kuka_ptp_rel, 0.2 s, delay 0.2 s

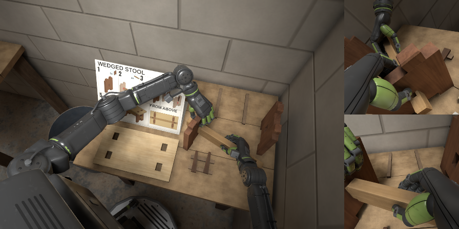R joints 62 41 -80 82 84 -26 38, 582 -87 114, -8 65 -75, 99 13 1, 21, tips 17 35 123, 23 70 125, 4 70 124, -12 82 122, -28 84 109. L joints 66 14 -50 51 87 -84 -63, 575 60 159, -7 -3 -100, 1 100 -3, 17, tips 20 -37 123, 23 -70 125, 4 -68 123, -12 -81 122, -27 -82 109. Torso joints 475. Base. Camera 203 -159 1036, 33 32 -89, 67 -74 -2

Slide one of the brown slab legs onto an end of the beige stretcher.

R: PTP_REL {A1 0.00, A2 -0.62, A3 -0.11, A4 0.00, A5 -1.39, A6 0.00, A7 1.45}
R: GRIP(5.8)
L: PTP_REL {A1 -0.06, A2 0.10, A3 0.09, A4 0.10, A5 0.08, A6 -0.01, A7 -0.07}
L: GRIP(2.6)
